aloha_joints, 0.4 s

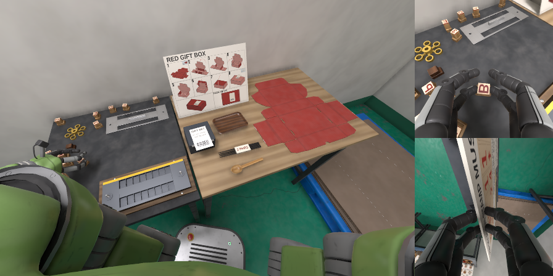R joints 101 -10 88 57 123 153 -13, 21 -668 1003, 5 -37 -93, 85 50 -15, 0, tips 18 -7 145, 18 7 146, -18 7 146, -18 -6 146. L joints 80 -26 96 35 88 -122 53, 328 564 896, 70 -10 -71, -15 -99 -1, 15, tips 18 15 146, 18 -15 146, -18 -18 147, -18 18 147. Torso joints 621. Base. Head 8 55. Camera 101 8 1457, 57 8 -82, 14 -99 0
[1.388, -0.459, 1.675, 0.605, 1.537, -2.135, 0.932, 0.12, 0.018, 0.015, 0.146, 0.018, -0.015, 0.146, -0.018, -0.018, 0.147, -0.018, 0.018, 0.147, 1.757, -0.168, 1.538, 1.001, 2.147, 2.669, -0.220, 0.00, 0.018, -0.007, 0.145, 0.018, 0.007, 0.146, -0.018, 0.007, 0.146, -0.018, -0.006, 0.146, 0.621, 0.000, 0.000, 0.000, 0.140, 0.959]

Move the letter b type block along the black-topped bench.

[1.392, -0.443, 1.608, 0.596, 1.518, -2.108, 0.864, 0.12, 0.018, 0.016, 0.146, 0.018, -0.016, 0.147, -0.018, -0.007, 0.143, -0.018, 0.008, 0.143, 1.756, -0.171, 1.543, 1.001, 2.143, 2.669, -0.222, 0.00, 0.018, 0.018, 0.130, 0.018, -0.029, 0.121, -0.018, -0.027, 0.125, -0.018, 0.032, 0.116, 0.621, 0.000, 0.000, 0.000, 0.140, 0.959]
